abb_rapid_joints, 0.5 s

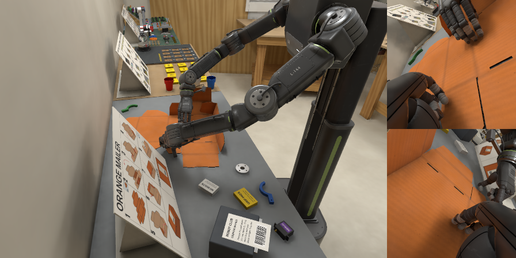R joints 54 18 -81 57 97 -46 -64, 530 -26 814, 1 1 -100, 8 100 1, 81, tips 13 -10 103, 18 89 104, 4 90 105, -11 90 102, -24 88 86. L joints 46 21 -50 35 98 -53 -84, 595 170 801, 5 -11 -99, -39 91 -12, 28, tips 13 -11 90, 13 -68 92, 5 -37 62, -8 -34 56, -18 -33 50. Torso joints 820. Base. Camera 497 975 1463, 1 -82 -57, -100 -1 -1
T_ROB_R: MoveAbsJ [53.6,18.4,-80.9,56.9,97.4,-46.1,-64.4], vmax, fine, tool0;
T_ROB_R: g_MoveTo 80.6;
T_ROB_R: Set_thumb [12.6,-10.4,102.8];
T_ROB_R: Set_index [17.7,88.9,104.3];
T_ROB_R: Set_middle [3.7,89.7,104.8];
T_ROB_R: Set_ring [-10.6,90.0,102.2];
T_ROB_R: Set_little [-23.6,88.0,85.6];
T_ROB_L: MoveAbsJ [46.0,20.5,-49.6,35.2,97.6,-53.1,-83.9], vmax, fine, tool0;
T_ROB_L: g_MoveTo 28.1;
T_ROB_L: Set_thumb [13.4,-11.4,90.3];
T_ROB_L: Set_index [12.9,-67.7,91.5];
T_ROB_L: Set_middle [5.4,-36.6,62.3];
T_ROB_L: Set_ring [-8.3,-33.5,55.6];
T_ROB_L: Set_little [-18.1,-32.8,50.0];
Set_torso [820.2];
Set_base [0.0,0.0,0.0];

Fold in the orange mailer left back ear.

T_ROB_R: MoveAbsJ [53.9,16.5,-82.2,53.7,96.3,-46.8,-63.6], vmax, fine, tool0;
T_ROB_R: Set_thumb [12.7,-10.6,102.8];
T_ROB_R: Set_index [17.7,88.8,104.4];
T_ROB_R: Set_middle [0.9,89.5,107.2];
T_ROB_R: Set_ring [-10.5,89.9,102.3];
T_ROB_R: Set_little [-23.1,87.8,85.7];
T_ROB_L: MoveAbsJ [46.3,20.0,-50.0,35.8,96.8,-52.7,-82.3], vmax, fine, tool0;
T_ROB_L: g_MoveTo 28.2;
T_ROB_L: Set_thumb [13.3,-11.2,90.3];
T_ROB_L: Set_index [13.0,-67.5,91.6];
T_ROB_L: Set_middle [5.6,-36.6,62.0];
T_ROB_L: Set_ring [-8.4,-33.6,55.9];
T_ROB_L: Set_little [-17.8,-32.8,50.4];
Set_torso [819.2];
